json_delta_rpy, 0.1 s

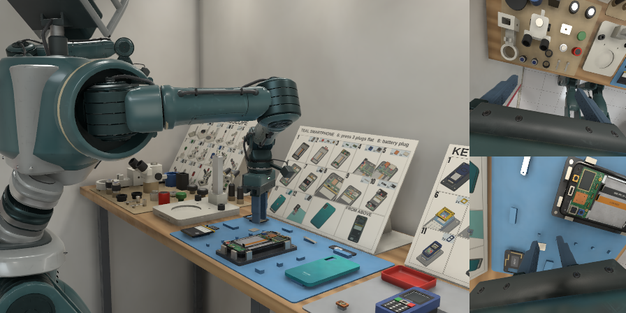R 497 -103 49, -1 0 -100, -88 -47 1, 34. L 365 430 296, 0 0 -100, 0 -100 0, 110. Base. Camera -278 -1026 415, 59 79 -17, 80 -60 1

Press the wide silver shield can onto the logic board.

{"right": {"position": {"x": 2.9, "y": 8.7, "z": -6.8}, "rotation": {"roll": 0.2, "pitch": 0.1, "yaw": -6.0}}}
